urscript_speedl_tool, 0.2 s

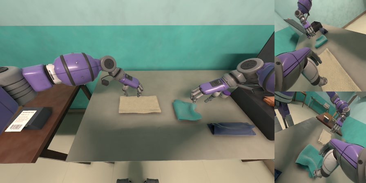R 348 412 295, -1 100 0, -100 -1 3, 51, tips 15 14 124, 21 80 125, 4 80 125, -12 81 122. L -27 416 340, 2 100 0, -100 2 0, 52, tips 15 -13 124, 21 -80 126, 4 -80 126, -12 -81 122. Base. Head 0 49. Camera 519, 0 75 66, 100 0 0

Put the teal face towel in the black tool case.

speedl(in_tool([0.022, 0.126, 0.039, 0.12, -0.01, -0.03]), a=5) # right
rq_move(145) # right
set_thumb([0.000, 0.025, 0.000]) # right
set_index([0.000, -0.026, 0.000]) # right
set_middle([0.000, -0.020, 0.000]) # right
set_ring([0.000, -0.020, 0.000]) # right
speedl(in_tool([0.000, 0.000, 0.000, 0.00, 0.00, 0.00]), a=5) # left
rq_move(117) # left
set_thumb([0.000, 0.000, 0.000]) # left
set_index([0.000, 0.000, 0.000]) # left
set_middle([0.000, 0.000, 0.000]) # left
set_ring([0.000, 0.000, 0.000]) # left
set_base([0.000, 0.000, 0.00])
set_head([0.00, 0.00])
